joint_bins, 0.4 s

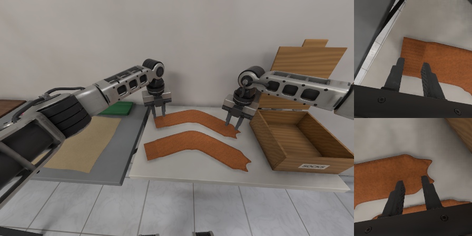R joints 85 47 -92 88 -93 84 -99, 494 -251 822, -1 0 -100, -64 -77 0, 30. L joints 77 7 -74 51 71 -93 57, 570 61 824, 0 0 -100, 27 -96 0, 30. Torso joints 329. Base. Head -2 42. Camera 123 -3 1208, 74 -3 -67, -4 -100 0

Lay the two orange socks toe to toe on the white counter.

124 128 127 127 126 124 129 69 125 126 127 125 126 132 127 71 128 128 128 128 128 128
